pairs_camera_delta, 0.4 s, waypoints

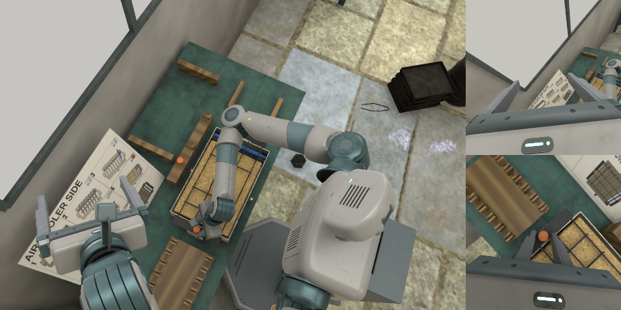R -136 285 1359, -40 42 82, -26 -91 34, 40. L -267 70 642, -48 -41 78, 88 -23 42, 128. Base. Camera 1460, 7 -36 -93

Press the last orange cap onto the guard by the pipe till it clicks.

R: position x=+4 y=-34 z=-27 rotation rx=-0.1 ry=+0.8 rz=+1.9 | L: position x=+0 y=+0 z=+0 | base forward=+0 left=+0 turn_left=+0.0
